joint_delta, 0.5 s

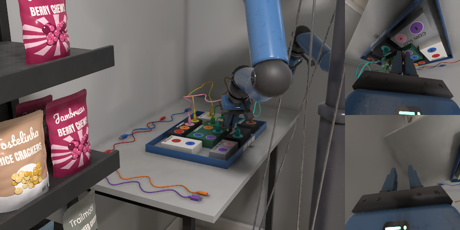R joints 6 6 103 0 -86 -34, 550 -262 980, 39 -4 -92, -43 87 -22, 32. L joints -18 -46 129 -7 -56 9, 257 181 926, 47 -5 -88, 18 98 4, 11. Torso joints 811. Base. Camera -1048 900 1468, 88 -34 -33, -36 -93 -1

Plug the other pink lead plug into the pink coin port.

R500499499500501500500 L494519415508579523489 B500500500
